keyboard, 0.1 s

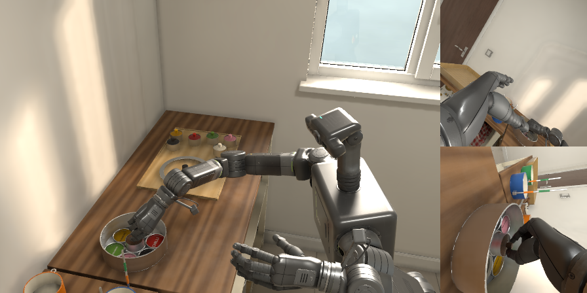R -270 950 970, -66 74 14, -22 0 -98, 6, tips 16 32 125, 16 61 126, 7 45 63, -10 43 56, -22 42 51. L 85 640 628, -62 14 77, 77 29 57, 96, tips 15 12 123, 21 -106 124, 4 -106 125, -13 -107 122, -28 -104 102. Base. Camera 1858, 0 53 85, 100 -1 0

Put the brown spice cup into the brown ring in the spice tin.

R> r4 z4 thumb 0 -2 0 index 0 2 0 middle 0 -1 2 ring 0 -1 2
